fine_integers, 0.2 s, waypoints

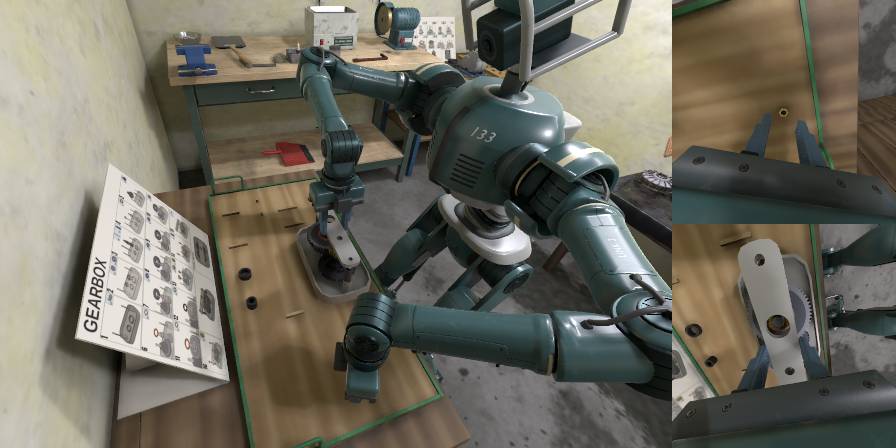R 391 -11 149, 0 0 -100, -100 0 0, 42. L 466 309 74, 0 0 -100, 45 89 0, 34. Base. Camera 622 505 676, -31 -67 -68, -93 36 7
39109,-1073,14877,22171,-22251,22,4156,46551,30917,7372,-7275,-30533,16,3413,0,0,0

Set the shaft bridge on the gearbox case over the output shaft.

39107,-1074,14377,22217,-22245,48,3159,46550,30881,7420,-7275,-30534,14,3413,-46,29,-1
